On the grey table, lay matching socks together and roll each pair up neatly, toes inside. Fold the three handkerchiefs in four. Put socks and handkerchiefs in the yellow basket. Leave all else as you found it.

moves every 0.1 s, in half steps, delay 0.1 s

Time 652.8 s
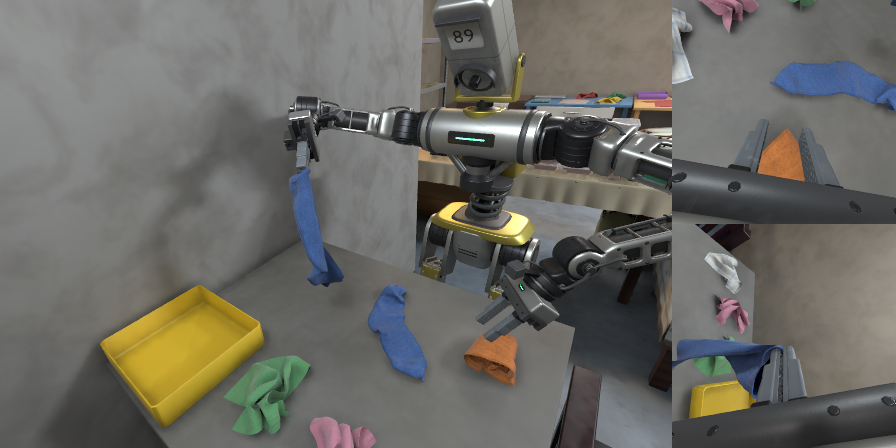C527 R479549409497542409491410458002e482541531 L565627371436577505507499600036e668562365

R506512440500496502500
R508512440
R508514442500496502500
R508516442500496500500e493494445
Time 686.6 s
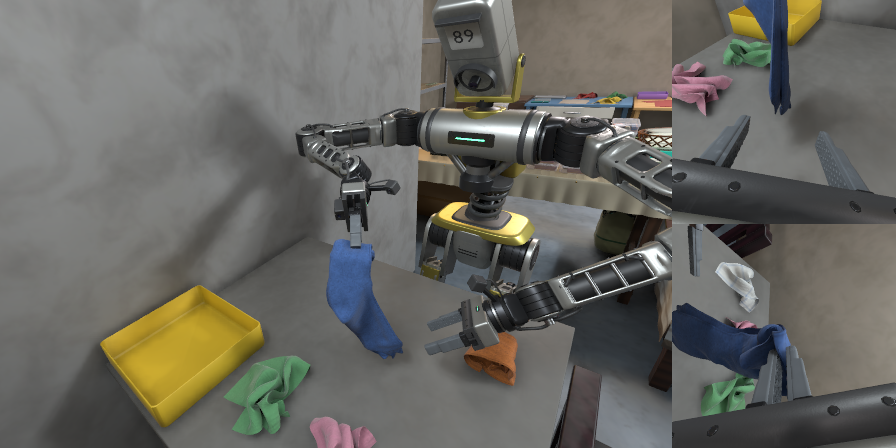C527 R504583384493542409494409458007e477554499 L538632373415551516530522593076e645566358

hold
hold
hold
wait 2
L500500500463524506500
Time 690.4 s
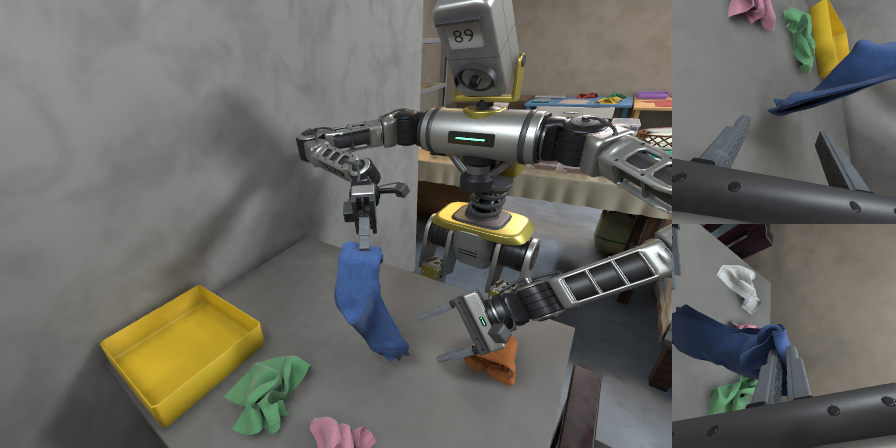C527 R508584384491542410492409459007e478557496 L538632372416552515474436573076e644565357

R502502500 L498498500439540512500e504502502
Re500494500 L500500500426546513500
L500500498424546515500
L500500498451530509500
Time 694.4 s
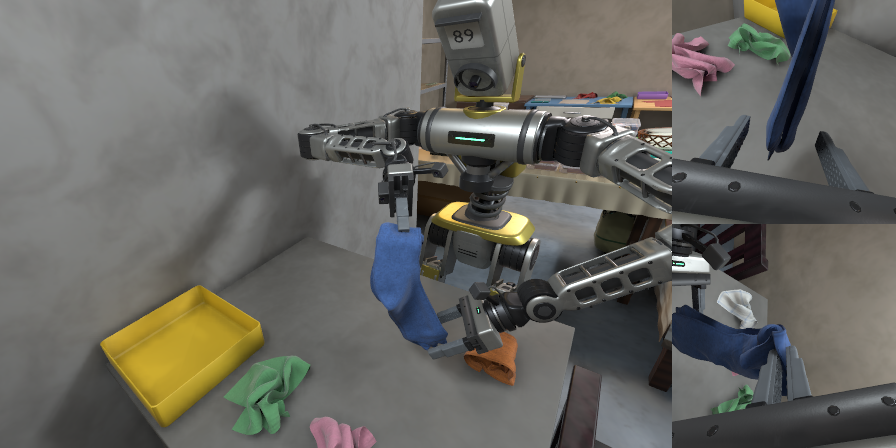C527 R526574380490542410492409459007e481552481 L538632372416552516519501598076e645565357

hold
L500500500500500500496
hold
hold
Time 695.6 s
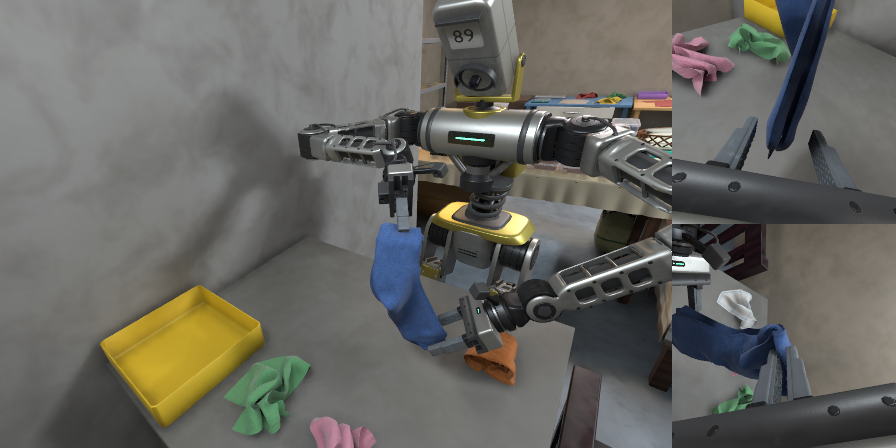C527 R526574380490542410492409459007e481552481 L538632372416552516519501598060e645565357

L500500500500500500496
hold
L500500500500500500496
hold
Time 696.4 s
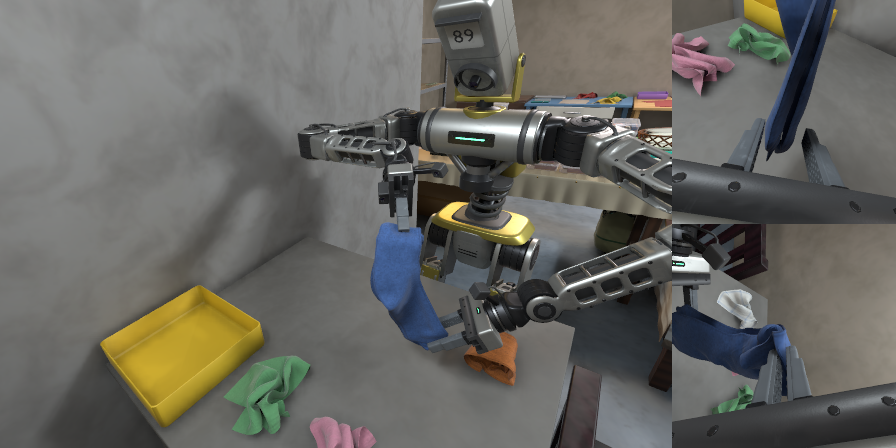C527 R526574380490542410492409459007e481552481 L538632372416552516519501598044e645565357

L500500500500500500496
hold
L500500500500500500496
hold
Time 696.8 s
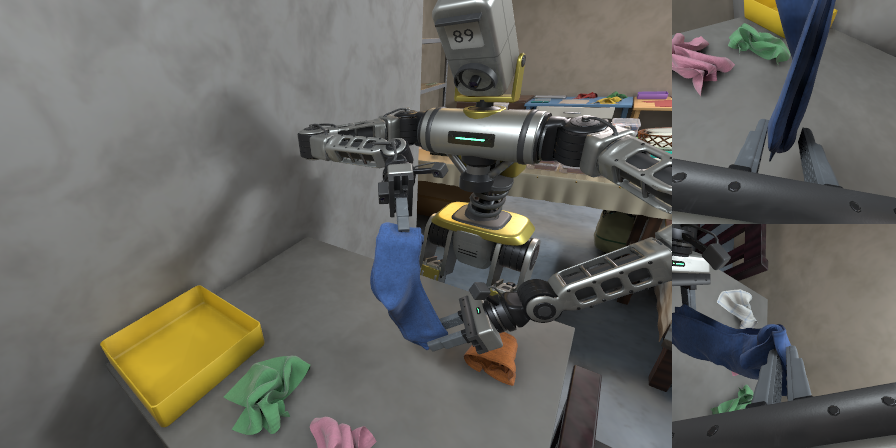C527 R526574380490542410492409459007e481552481 L538632372416552516519501598036e644565357

L500500500500500500496
hold
L500500500500500500496
hold
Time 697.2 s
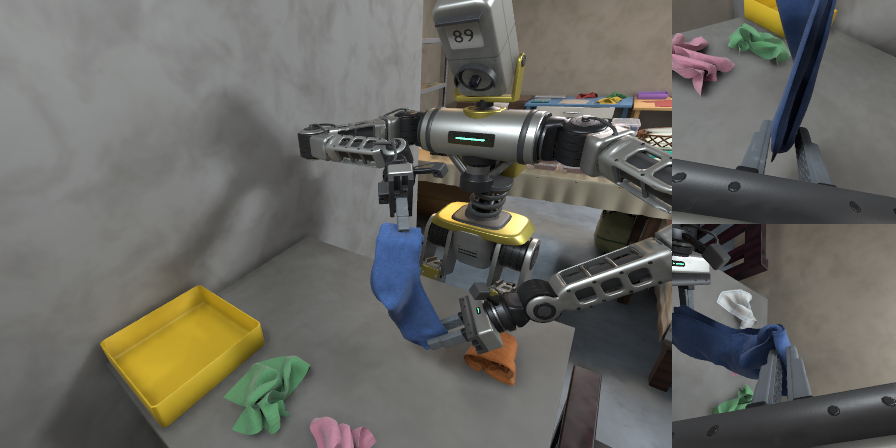C527 R526574380490542410492409459007e481552481 L538632372416552516519501598028e644565357

L500500500500500500496
hold
L500500500500500500496
hold
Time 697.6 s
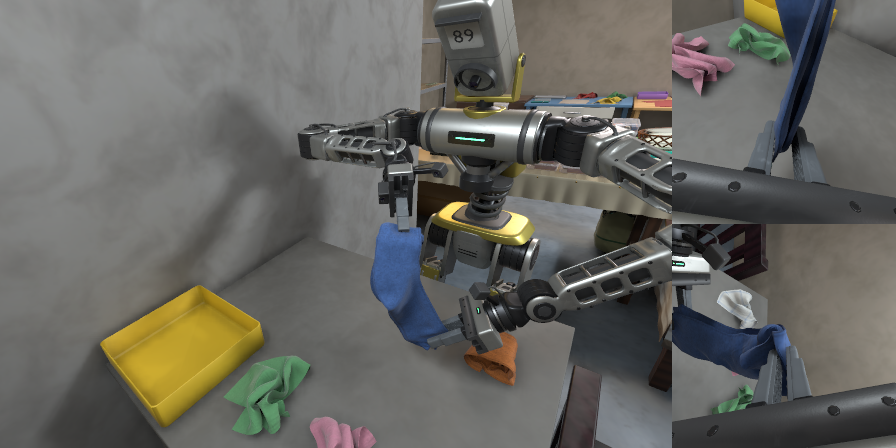C527 R526574380490542410492409459007e481552481 L538632372416552516519501598020e644565357

L500500500500500500496
hold
L500500500500500500497
hold
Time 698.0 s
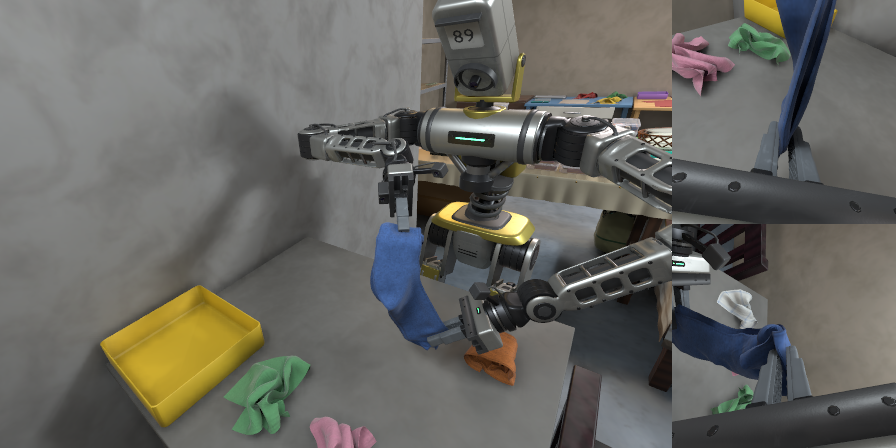C527 R526574380490542410492409459007e481552481 L538632372416552516519501598012e644565357

L500500500500500500497
hold
hold
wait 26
R500500504502502498500 L500500500518488498500
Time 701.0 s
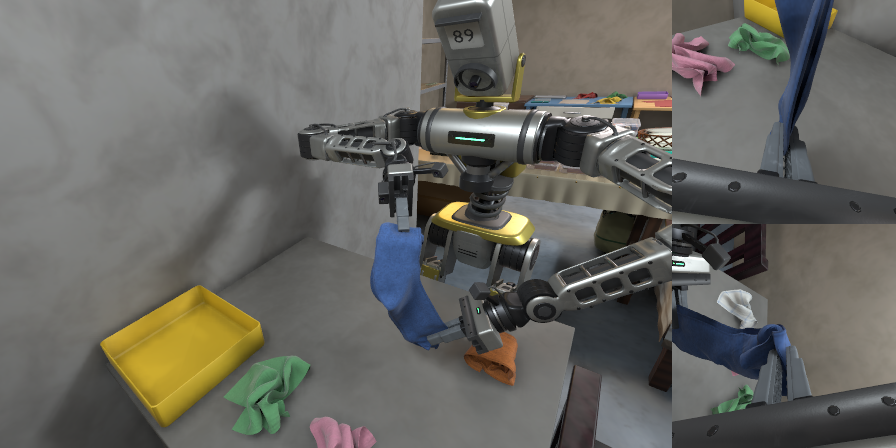C527 R526574380490542410492409459007e481552481 L538632372416552516519501598004e644565357

R497502510502504496500 L500500500539476494500
R498504518505508492500 L500500500547472491500
R497506526507510489500 L498498500547470491500
R499508530509512487500 L498500502547470491500
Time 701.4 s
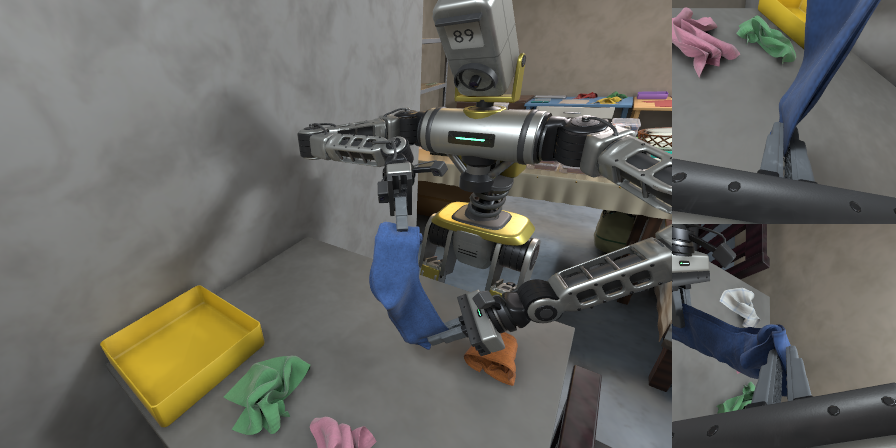C527 R526574382489544411488411457007e481551482 L538632372416552516505478598004e644564357

R503512530509512487500 L502502500547470491500e502502498
R505516533509512487500 L500500500547470493500
R505518535509512487500 L500500500547472493500e500496502
R509518535511510487500e497496508 L502500500547472491500e496494500
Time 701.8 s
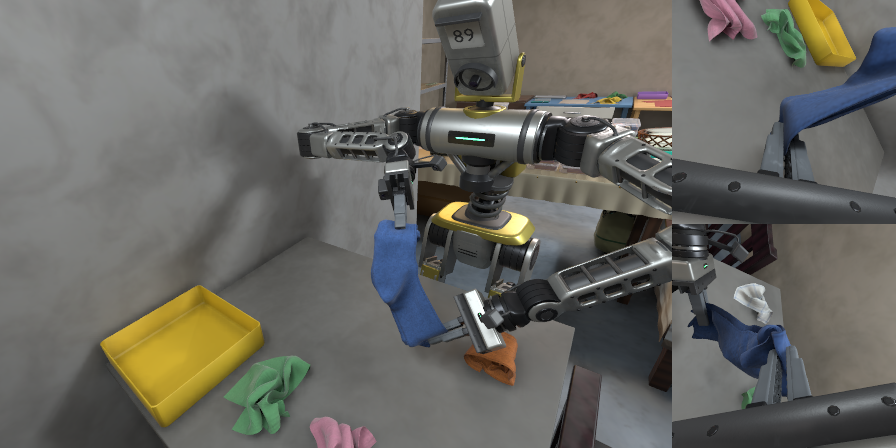C527 R526577389486552416475416452007e480551484 L538632372416552515482447583004e645566358

R511520535512506485500 L498498500545470490500
R512524539512504485500 L500500500547470491500e512516503
R516528544512504485500 L500500500547470493500
R518532542514502485500 L502502500547470491500e513520507
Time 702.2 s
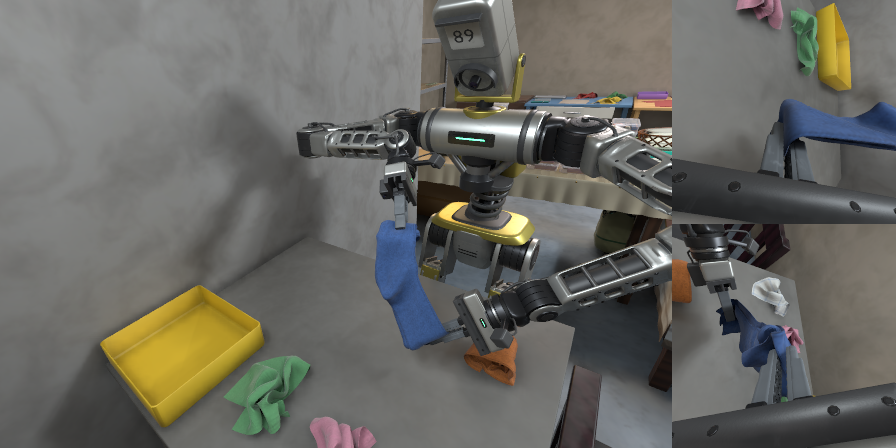C527 R528581397487560421464423447007e479552486 L538632372416552516463424553004e646567358

R520536538514502485500 L500500500547470491500
R523538532512500485500 L500500500545472490500
R524538526510500485500 L500500500547470493500e510514505
R524540522510498485500 L500500500547470491500
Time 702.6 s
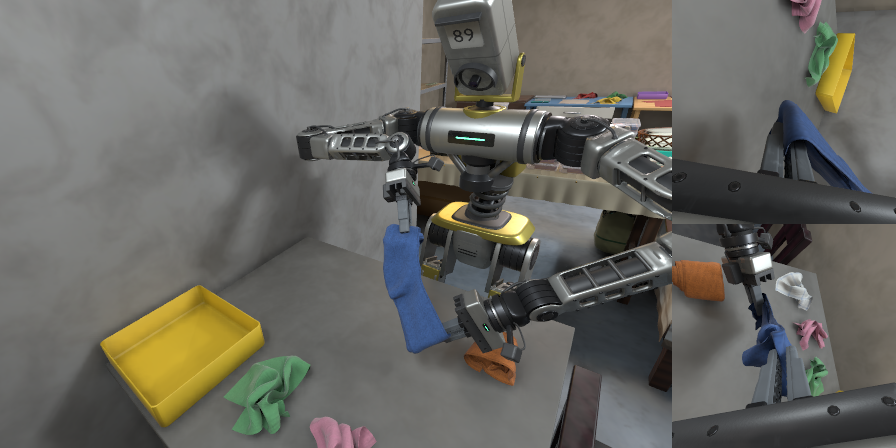C527 R532588405493568427456432441007e479555489 L538632372416552516450415515004e648570359

R526540519509498487500 L500500500547470491500
R521532514507498491500 L500498500547470493500
R513520507505500492500 L500500500543472492500
R506508503 L500500500529484495500
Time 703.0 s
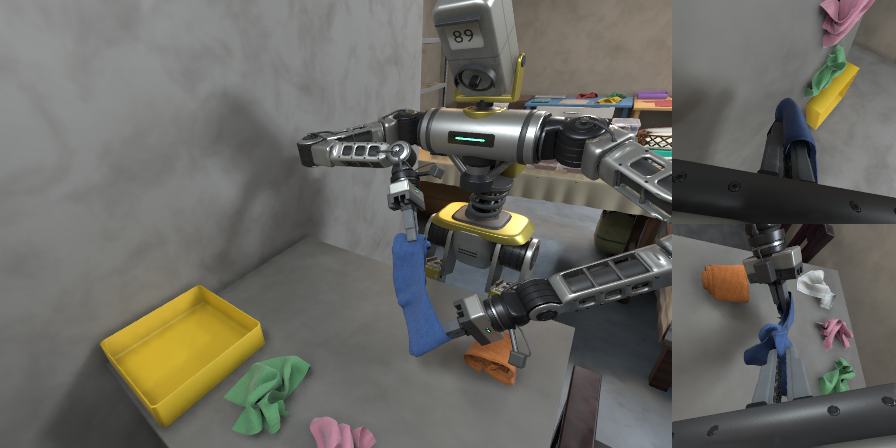C527 R537596409500572431451440437007e479560490 L538632372416552515446419479004e649573360

hold
hold
R500500500
hold
hold
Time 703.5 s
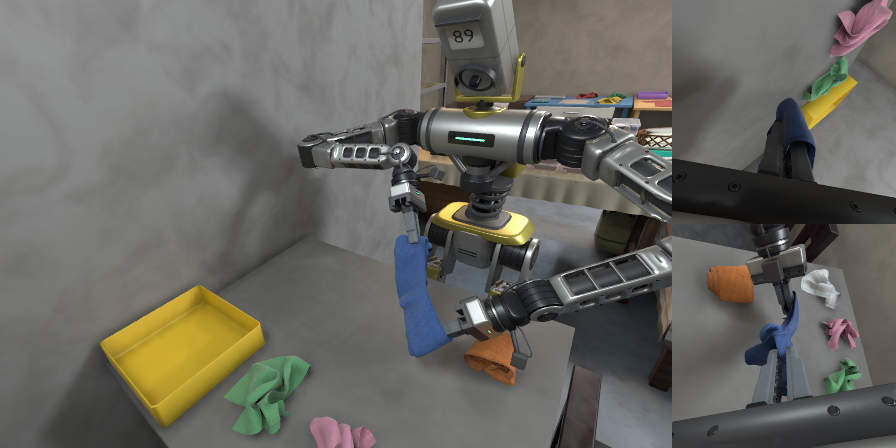C527 R538598410502573432449442436007e479560490 L538632372416552516446425461004e649573360

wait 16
R500502500 L500500500523484494500
R502504498 L500500500547470491500
R504508496500498498500 L500502500557464490500
R507510495500496496500 L502502500557464490500
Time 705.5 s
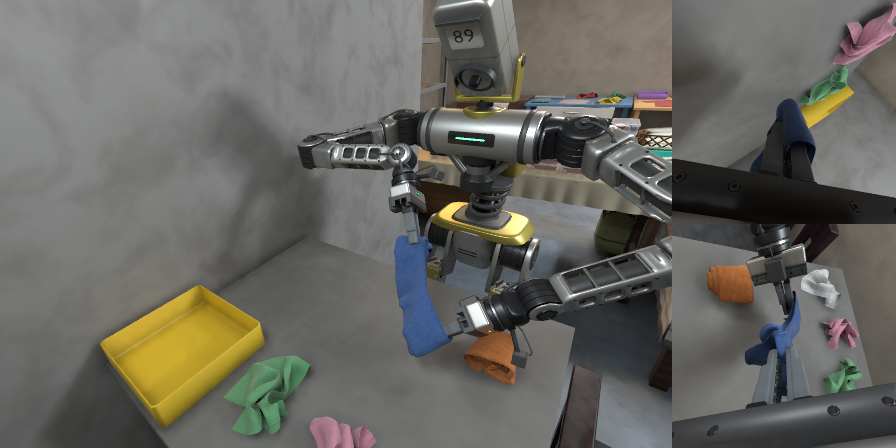C527 R538598410502573432449442436007e479561490 L538632372416552516449435444004e649573360

R509510495 L500500500555464489500
R509510495500498496500 L500500500557464490500
R509510495502498496500 L500500500557466490500
R507510495502498496500 L500500500557466490500
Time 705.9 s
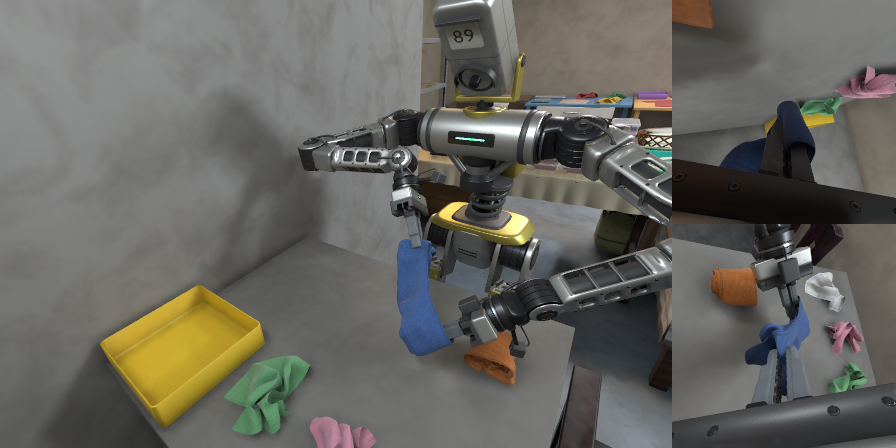C527 R540600408505573432449443435007e480562489 L538632372416552515465470412004e650576361

R507510495500498498500 L500500500557464490500
R507512495 L500500500557464490500
R507510495498500498500 L500500500556466487500
R505510492 L500500498556466487500
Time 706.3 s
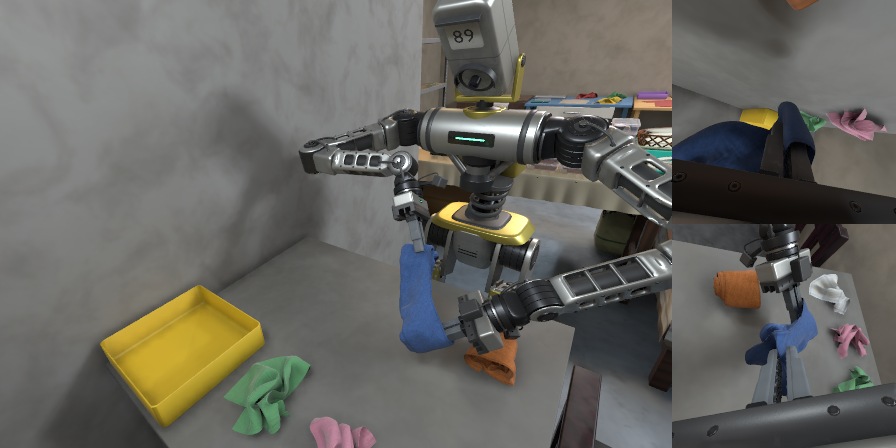C527 R541602407507574433449444434007e480564488 L538632372416552516489512401004e651577362

R503510492500500498500 L500500500557464490500
R505510490 L500500500557464490500
R505508494 L500500500557464490500
R502504496 L500500500553466489500
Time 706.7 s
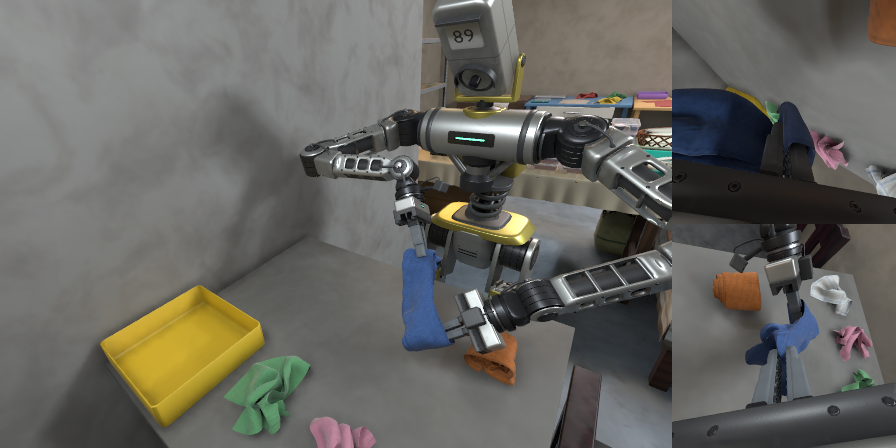C527 R542605405508573432449445434007e481566486 L538632372416552516515551415004e651578362

L500500500533480493500
hold
L500500500502498500500
hold
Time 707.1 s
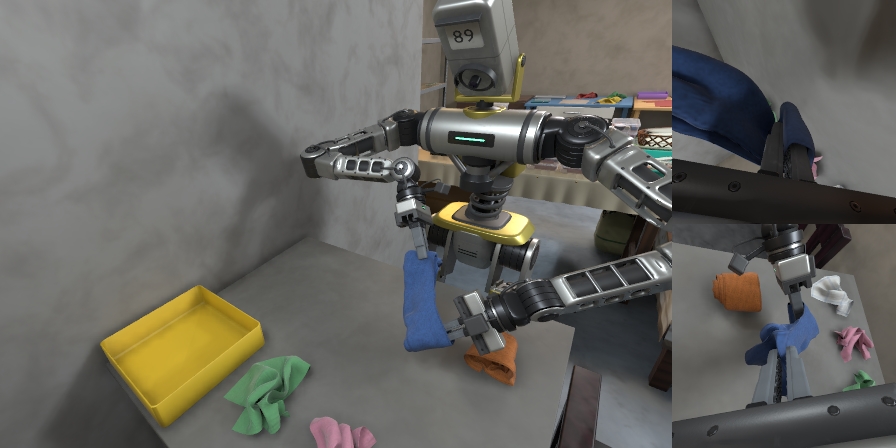C527 R543605405508573432449445434007e481566486 L538632372416552517530569434004e652579363

hold
hold
hold
R500502498498500498500 L500500500523486494500
R500504496 L500500500545472490500
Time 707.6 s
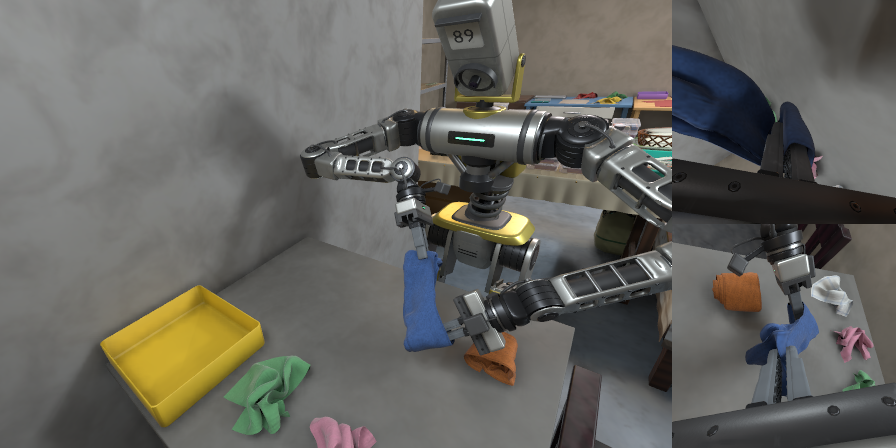C527 R543605405508573432449445434007e481566486 L538632372416552516530569435004e652579363

R503508494500498498500 L500500500553466489500
R503512490500496498500 L500500500553466489500
R503514490498498498500 L498500500553466489500e498500500
R501512490498498498500 L500502500555466489500
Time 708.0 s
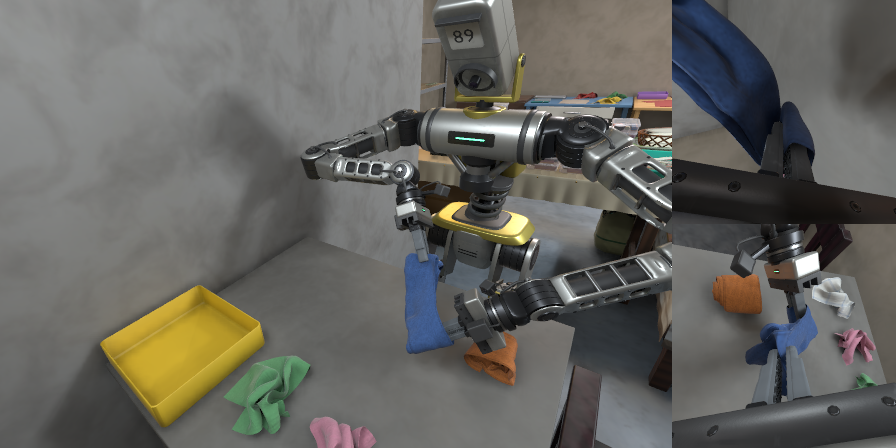C527 R543606404509573432449445434007e481567486 L538632372416553516545582466004e652580363

R501512488498498496500 L500500500555466491500
R501512488498498496500 L500500500553466489500
R499514490498498498500 L500500500553466489500
R497512490496496498500e500502504 L500500500555466489500
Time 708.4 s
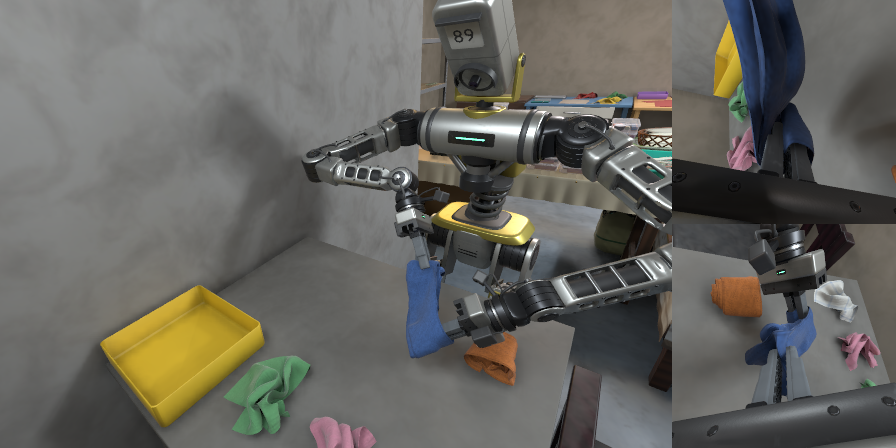C527 R543609401512571431448445434007e482570486 L538633372416552516554583513004e652580364

R497512490496496498500 L500500500555466489500
R497512490496496498500 L500500500553468489500e498498498
R497514490498496496500 L500500500553466489500
R495512489498498496500 L500500498553466489500
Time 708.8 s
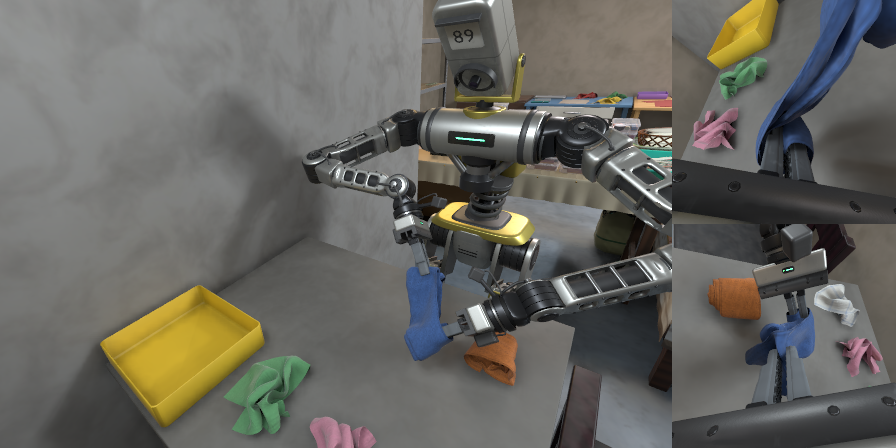C527 R543612399515569430449444434007e482571487 L538633373416552517551561561004e652581364

R497510492498498498500 L500500500555466489500
R498506496 L500500500551468491500
L500498500533480495500
hold
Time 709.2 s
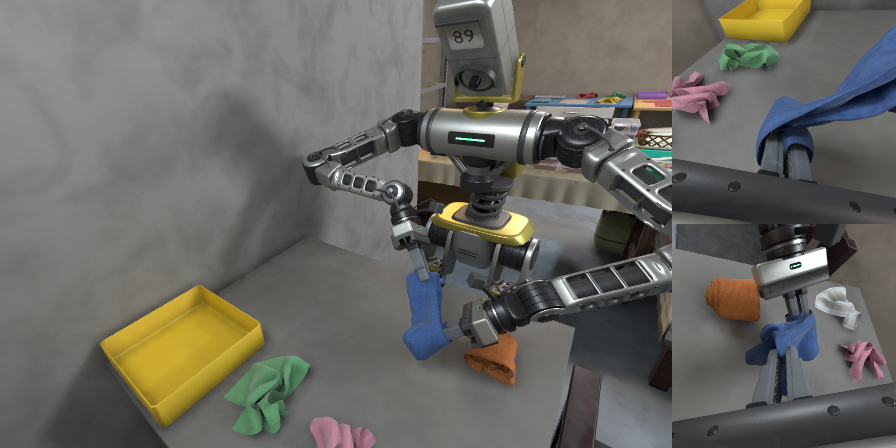C527 R542614397518568429450444434007e482572487 L538633372416552516535528589004e653581364

L500500500
hold
hold
Le493482491
Le486466483
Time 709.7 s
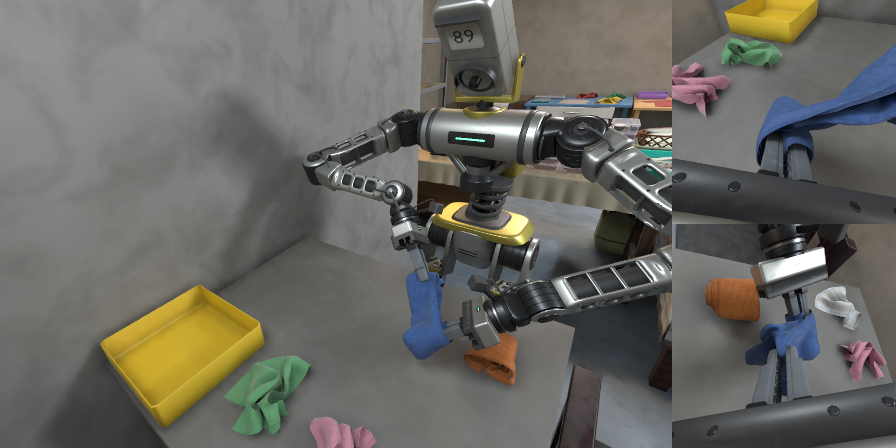C527 R542614397518568429450444434007e482572487 L538632372416552517532523592004e653582364

Le484460480
L500500500e484462482
Le481464484
Le481466486
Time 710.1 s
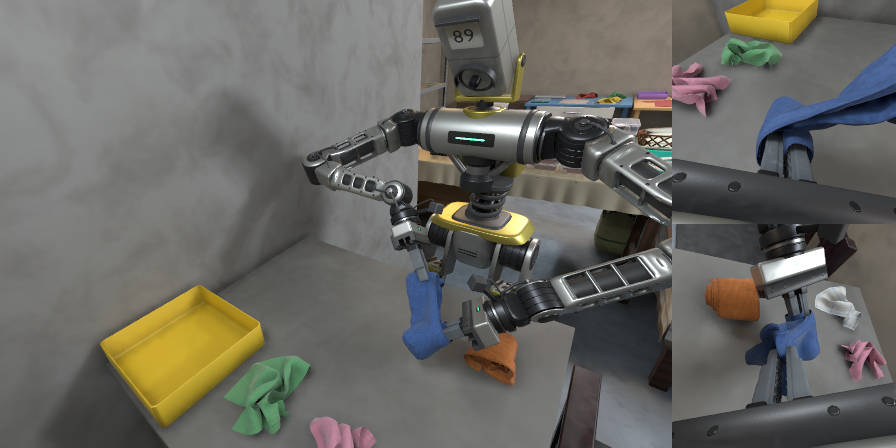C527 R542614397518568429450444434007e482572487 L538632372416552517532523592004e650574360

Le485470488
hold
R500500500 Le490486495
hold
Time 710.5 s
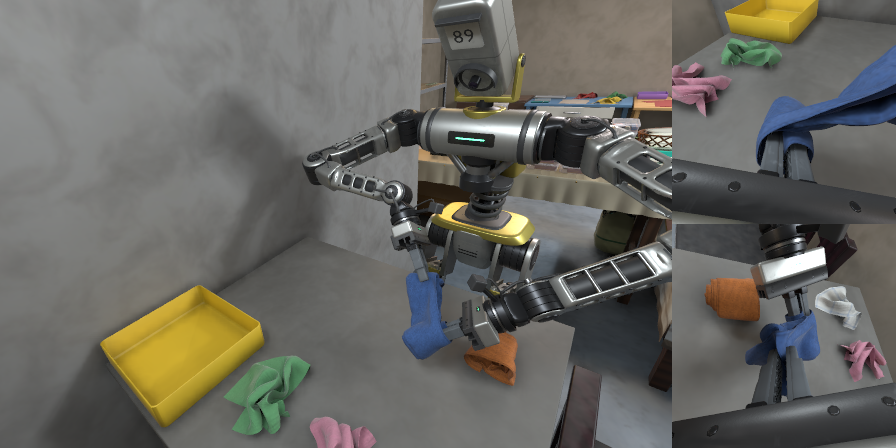C527 R542615397518568429450444434007e482572487 L538632372416552517532523592004e647568358

hold
hold
hold
Le494490497
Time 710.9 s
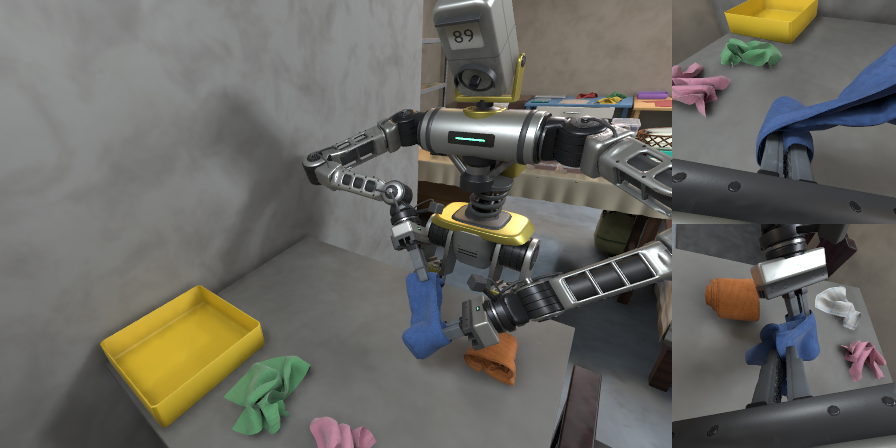C527 R542614397518568429450444434007e482572487 L538632372416552517533523592004e646567358

hold
hold
hold
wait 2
R500502500 L500500500520486496500
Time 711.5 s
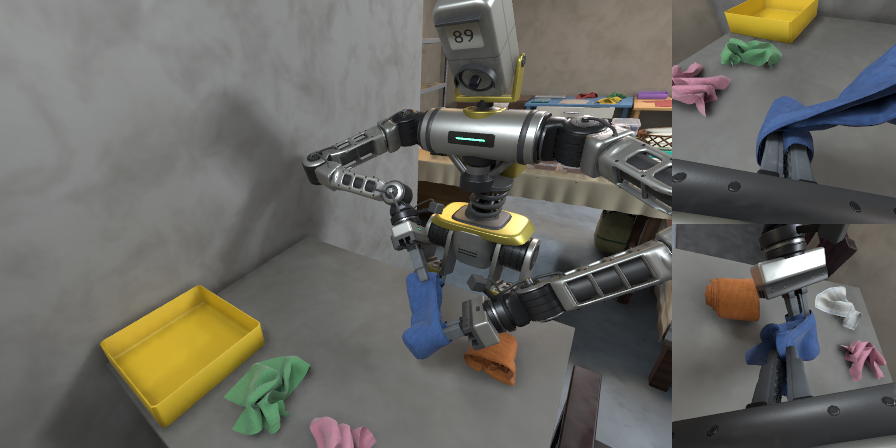C527 R542614397518568429450444434007e482572487 L538632372416552517533523592004e645566357

R498506498498500500500 L500500500543474492500
R498510496496498498500 L500500500551470489500
R497512494496498498500 L500500498551470489500
R497514492496498498500 L500500500549468489500
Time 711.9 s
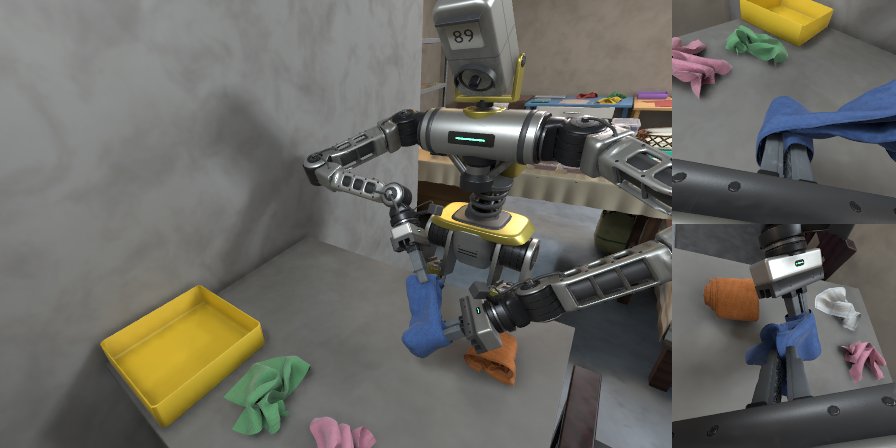C527 R542615396518567428450444434007e482573488 L538632372416552517522503598004e645566357

R497516492494498499500 L500500500549468489500
R497514492494498499500 L500500500549470491500
R497514494496498498500 L500500500551470491500
R495514491496498498500 L500500500551468491500
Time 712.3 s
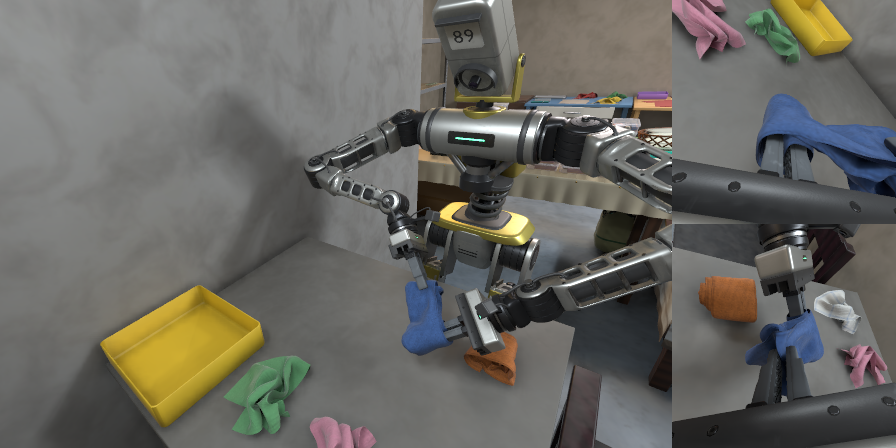C527 R541619395520564426450442436007e483575489 L538632372416552517495462592004e644565357

R495512489 L500500500549470491500
R497512490496500500500 L500500500549470489500
R499512490496500500500 L500500500551470489500
R497512492 L500500500549470491500
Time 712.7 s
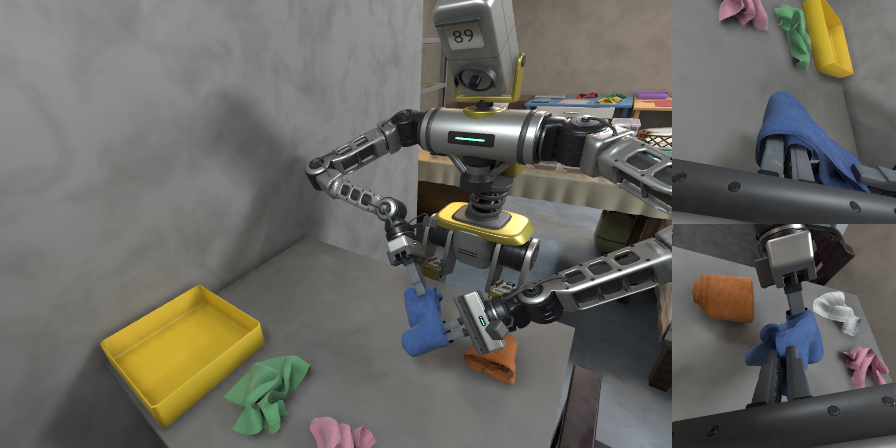C527 R540622392521562425450440437007e483577489 L538632372416552517472432568004e644565357

R497512490498500500500 L500500500549470491500
R497514490496500500500 L500500500549468489500
R497512490 L500500500549468489500
R497508492 L500498500549470491500
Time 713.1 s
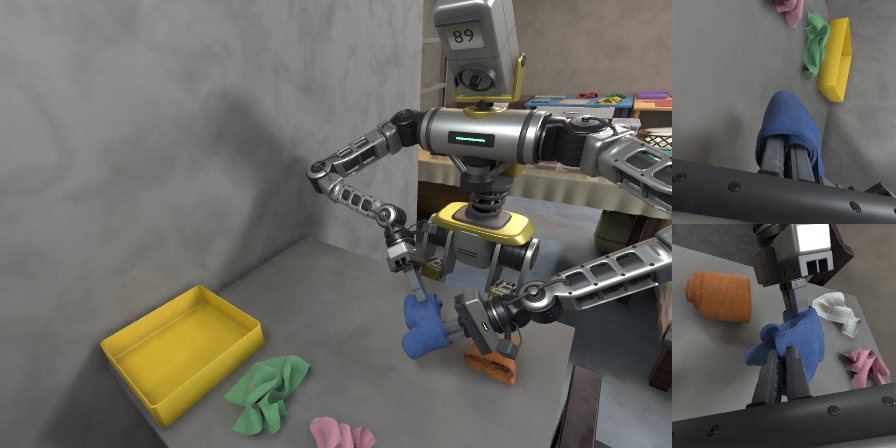C527 R540624390522560423450439438007e484580489 L538632372416552517454416531004e644565357

R498504496498498500500 L500500500547472493500
R500504498 L500500498531482495500
R500502500
hold
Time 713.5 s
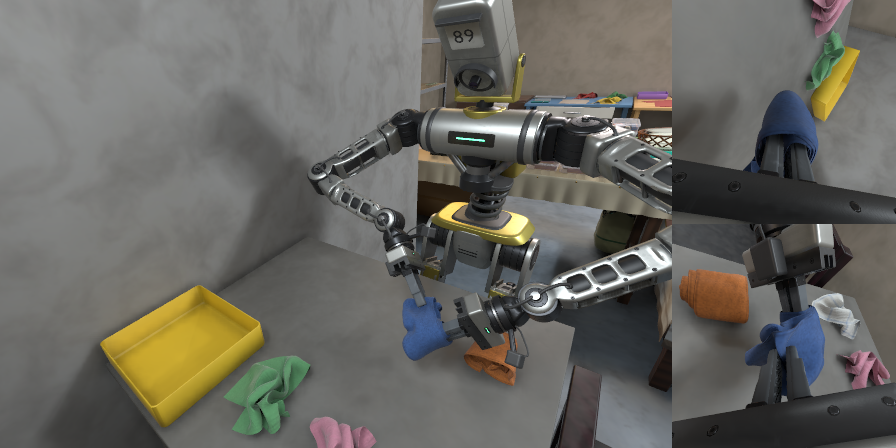C527 R539626389522559422451438439007e485581489 L538632373416551518447415495004e644565357

hold
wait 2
R500504500
R502508500500502500500
R504514496
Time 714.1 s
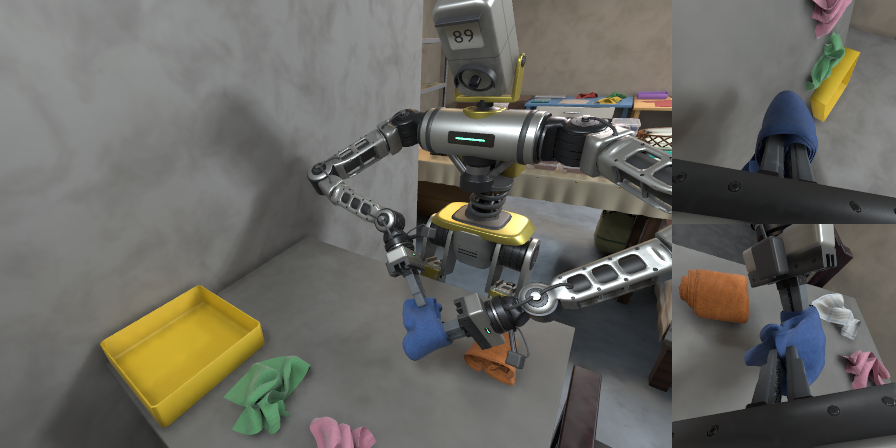C527 R539626389522559422451438439007e485581489 L538632372416551518447415494004e644565357

R507518495498502500500
R507520493496504500500
R507522493496504500500
R507520491496504502500
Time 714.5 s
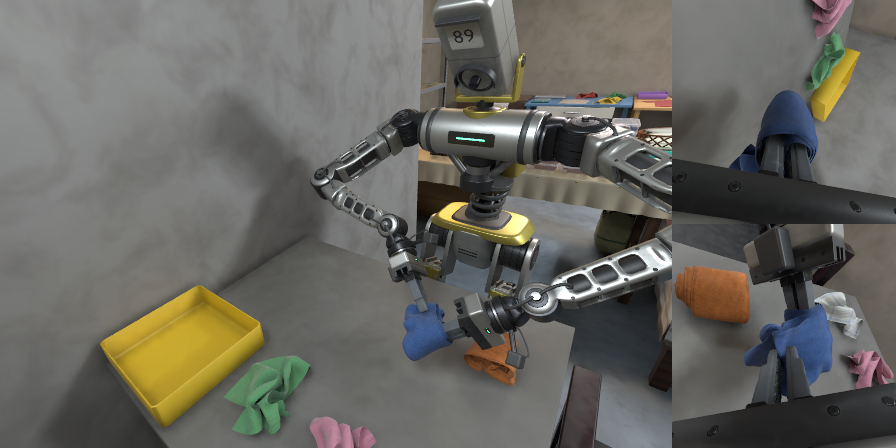C527 R540629388521558421450438440007e487585488 L538632372416551518447415494004e644565357

R507518487494504501500
R506516484494504501500
R504514484494504501500
R501512486
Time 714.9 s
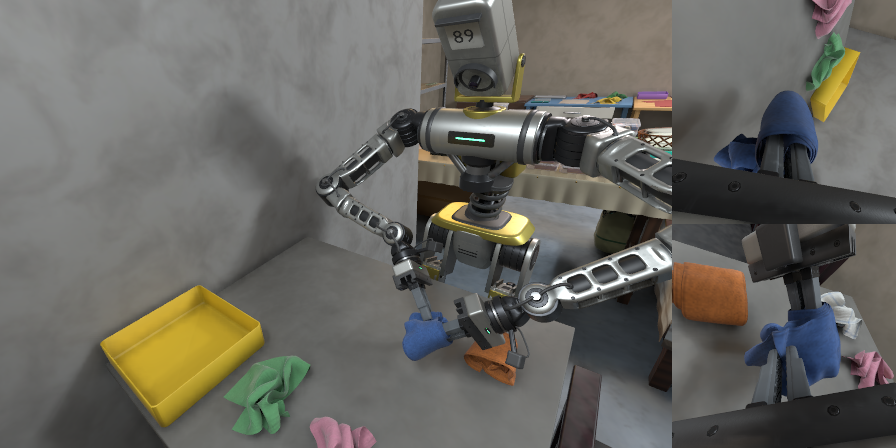C527 R542633385518555418448434445007e491591488 L538632372416552517447415494004e644565357

R501508490498502500500
hold
hold
hold
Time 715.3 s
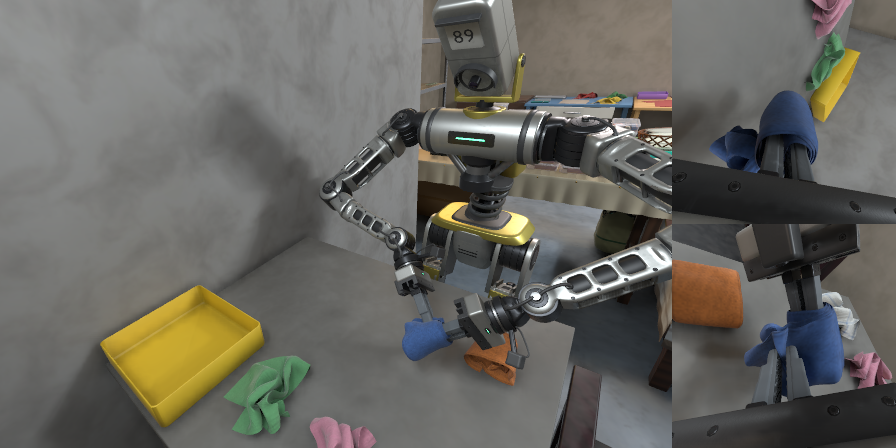C527 R542635383517553417448433447007e493594487 L538633372416552517447415494004e644565357

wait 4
R500500500500500500529
hold
hold
hold
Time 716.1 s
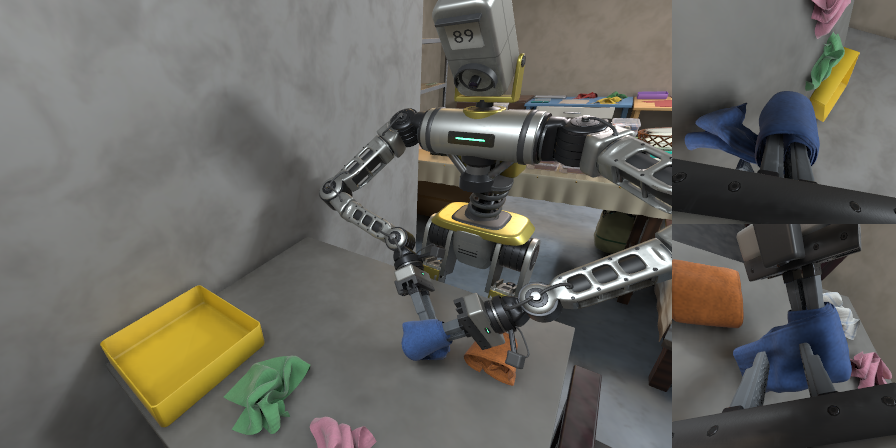C527 R542635383516553417448433447036e493594487 L538632372416551517447415494004e644565357

hold
hold
hold
hold
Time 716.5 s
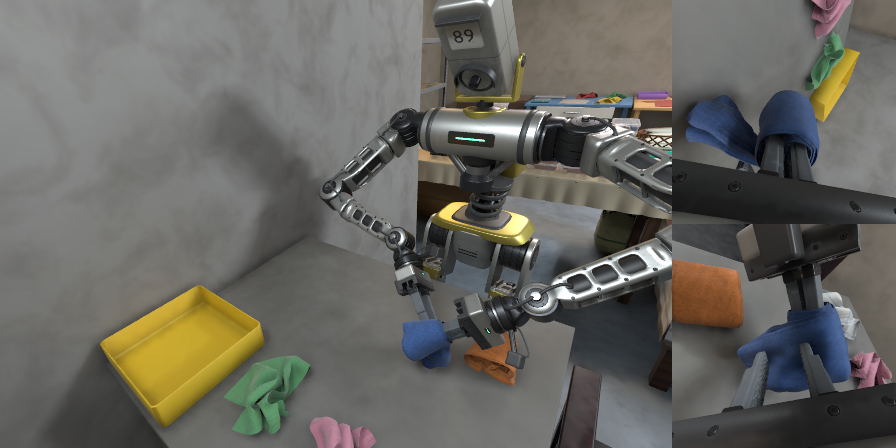C527 R542635383517553417448433447036e493594487 L538632372416551517447415494004e644565357

hold
hold
hold
hold
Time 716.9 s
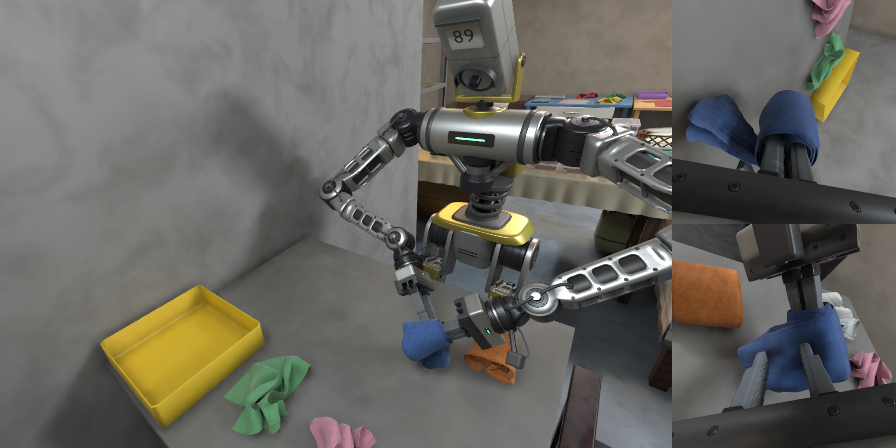C527 R542635383517553417448433447036e493594487 L538632372416551517447415494004e644565357

hold
hold
hold
hold
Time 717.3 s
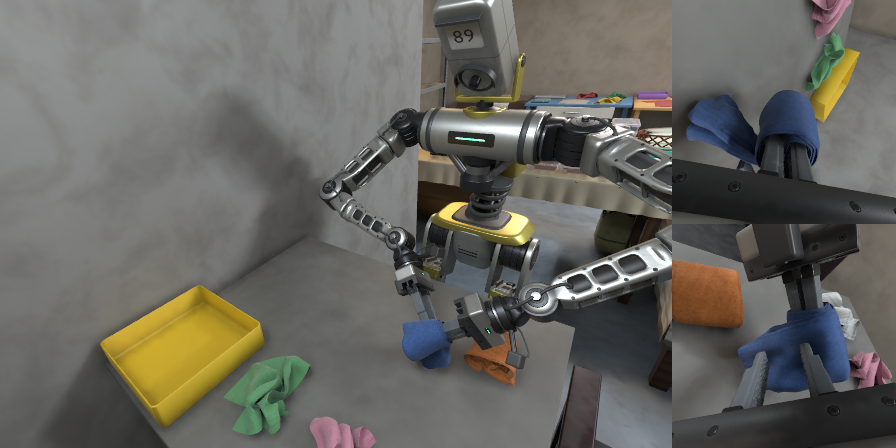C527 R542635383517553417448433447036e493594487 L538632372416551517447415494004e644565357

R502500504
R503500510
R502500522500498500500
R501500530
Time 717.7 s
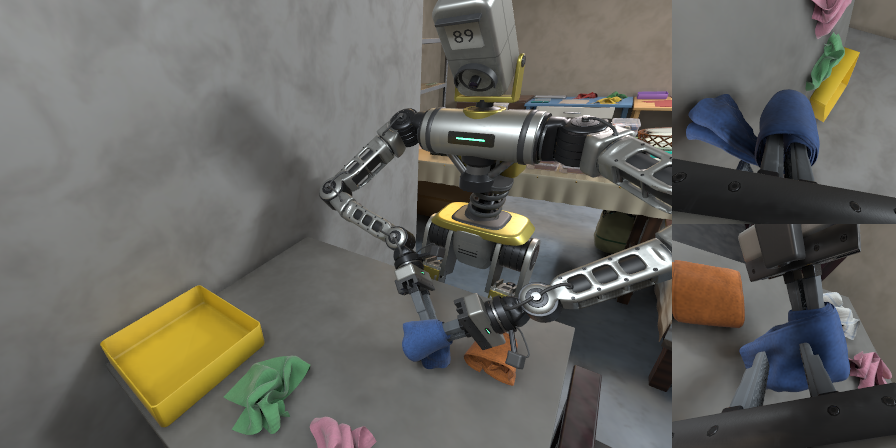C527 R542635384517553417448433447036e493594488 L538632372416551518447415494004e644565357

R497500532504496500500
R491498529510494499500
R483494526512492497500
R481490526512492497500
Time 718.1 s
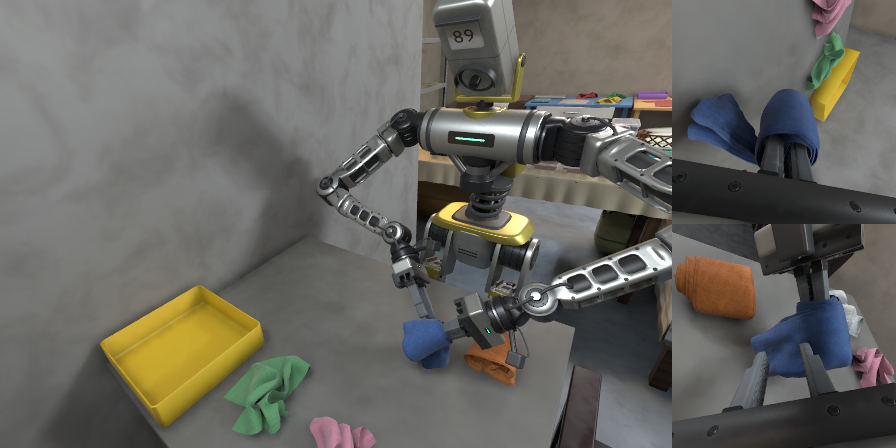C527 R542635390519555419449435444036e490591492 L538632372416551518447415494004e644565357

R486492519510492499500
R491494511508494499500
R495498506
R498500502
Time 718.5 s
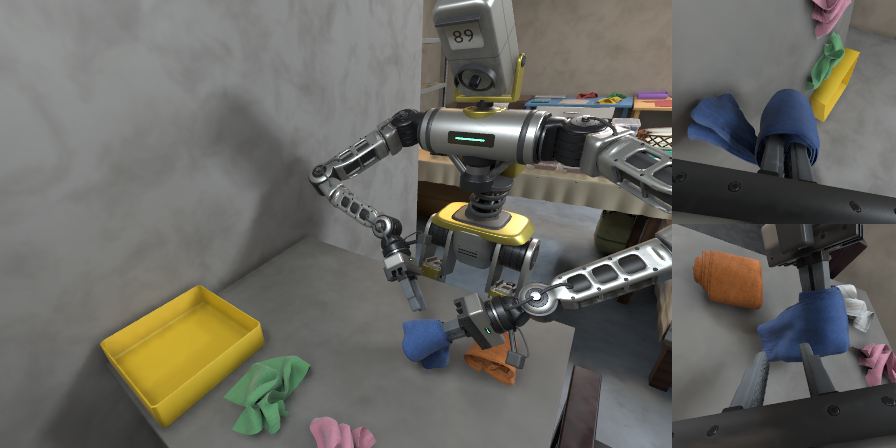C527 R539633394524561425452440436036e485583493 L538632372416551518447415494004e644565357

hold
hold
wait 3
R498498500500500500540 L501502494498496498500
R496496500500500500540 L501506488500492496500
